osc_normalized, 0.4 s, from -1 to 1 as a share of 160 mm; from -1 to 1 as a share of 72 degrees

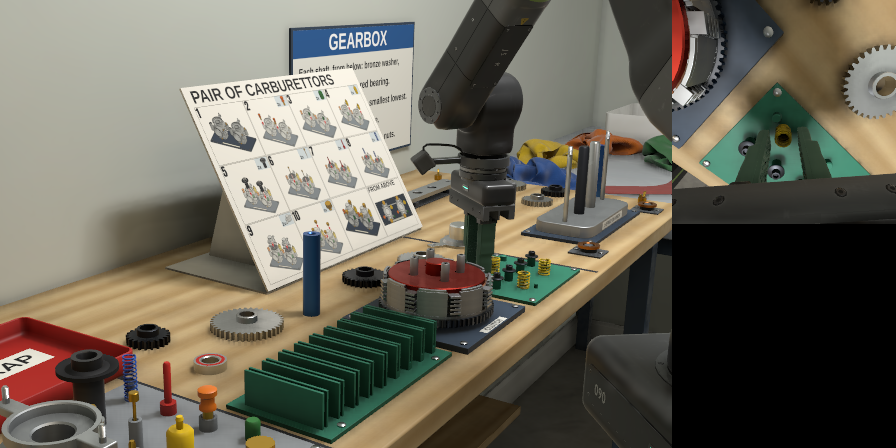R 198 -436 27, 0 -1 -100, 16 -99 1, 27. Base. Camera 544 720 394, -12 -96 -26, -99 12 1

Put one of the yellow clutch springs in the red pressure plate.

[0.001, 0.002, -0.029, 0.000, 0.000, 0.000, 0.81, 0.000, 0.000, 0.000]
